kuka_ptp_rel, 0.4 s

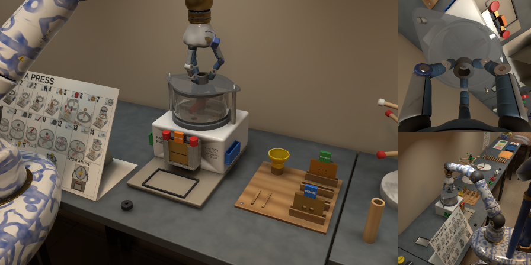R joints 43 42 11 63 -8 76 -131, 520 -346 265, 0 -1 -100, -14 99 -1, 37, tips 0 -27 146, 23 12 146, -23 13 146. Torso joints 572. Base. Camera -490 -583 654, 85 21 -48, 23 -97 -2

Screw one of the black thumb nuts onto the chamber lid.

PTP_REL {A1 0.31, A2 -2.44, A3 0.23, A4 -0.04, A5 0.29, A6 2.46, A7 -0.22}
GRIP(42.3)
SET_thumb({thumb_x 0.0, thumb_y -3.4, thumb_z 0.2})
SET_index({index_x 2.8, index_y 1.7, index_z 0.3})
SET_middle({middle_x -3.2, middle_y 2.0, middle_z 0.3})
